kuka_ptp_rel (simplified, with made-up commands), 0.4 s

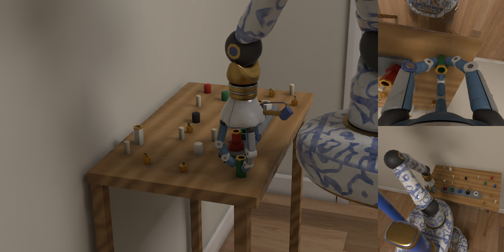R joints -71 28 -49 139 47 29 -87, 329 134 35, 1 0 -100, 35 94 0, 20, tips 0 -17 147, 15 9 147, -17 10 147. Torso joints 510. Base. Camera -12 1306 625, 34 -86 -38, -93 -35 -3

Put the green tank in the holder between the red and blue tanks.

PTP_REL {A1 -4.09, A2 -4.31, A3 -5.73, A4 -0.19, A5 -8.32, A6 2.91, A7 1.96}
GRIP(1.7)
SET_thumb({thumb_x 0.0, thumb_y 14.0, thumb_z -5.9})
SET_index({index_x -16.0, index_y -10.2, index_z -9.4})
SET_middle({middle_x 12.3, middle_y -7.3, middle_z -8.4})
